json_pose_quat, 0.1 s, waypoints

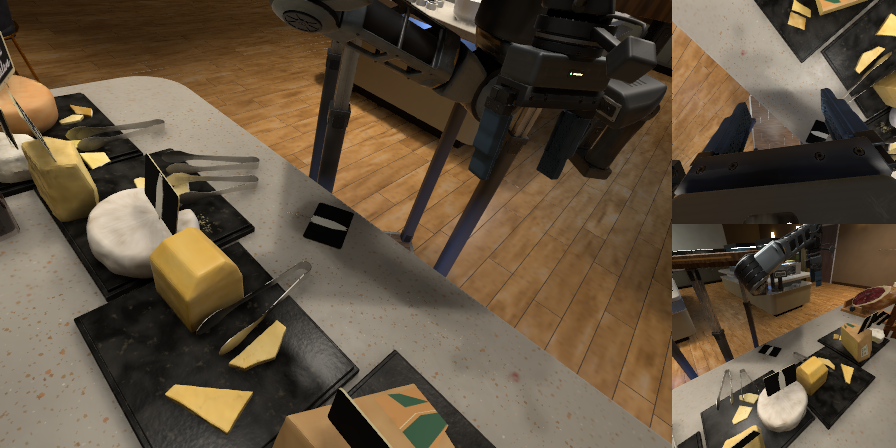R 668 -113 1225, 17 5 -98, 20 -98 -1, 87. Camera 1032 -374 1435, -73 14 -67, 3 98 17
{"arm": {"position": [0.668, -0.113, 1.225], "rotation": [0.014, -0.991, -0.100, -0.086], "gripper": 0.087}}

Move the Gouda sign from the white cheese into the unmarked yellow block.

{"arm": {"position": [0.657, -0.149, 1.217], "rotation": [-0.001, -0.997, 0.056, -0.059], "gripper": 0.060}}
